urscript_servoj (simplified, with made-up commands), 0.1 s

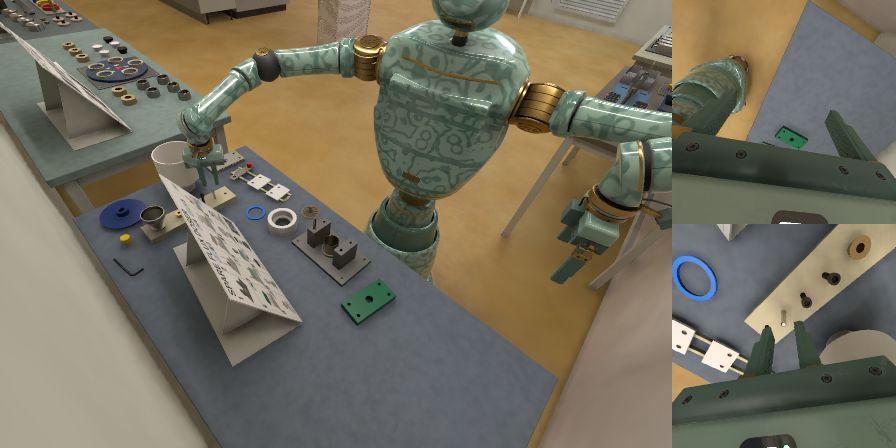R joints 81 65 -89 64 115 -87 -23, 502 -543 98, 0 0 -100, 74 -67 0, 26. L joints 137 70 -118 107 -115 117 -94, 435 389 329, 0 1 -100, 100 0 0, 110. Torso joints 306. Base. Camera 1009 191 792, -61 -32 -73, -53 85 7
right: servoj([1.4140, 1.1303, -1.5516, 1.1235, 2.0068, -1.5258, -0.3945])
right: rq_move(195)
left: servoj([2.3951, 1.2248, -2.0592, 1.8748, -2.0096, 2.0398, -1.6480])
left: rq_move(0)
set_torso([0.306])
set_base([0.000, 0.000, 0.0000])

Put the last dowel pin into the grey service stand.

right: servoj([1.3661, 1.1026, -1.5490, 1.0841, 1.9873, -1.4682, -0.4292])
set_base([0.000, 0.000, 0.0001])
